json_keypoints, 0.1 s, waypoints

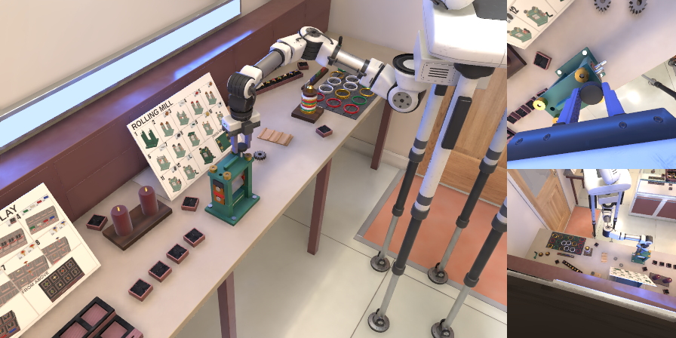R 734 264 221, 2 0 -100, -69 -72 -1, 37. Base. Camera 440 1343 1110, 17 -73 -66, -97 -23 0
{"arm": {"points": [731.2, 264.1, 341.3, 753.1, 284.1, 221.6, 713.9, 243.1, 221.0]}, "base": [0.0, 0.0, 0.000]}

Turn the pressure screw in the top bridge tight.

{"arm": {"points": [730.3, 264.2, 342.7, 765.3, 269.5, 223.3, 699.7, 257.8, 222.1]}, "base": [0.2, 0.0, 0.000]}
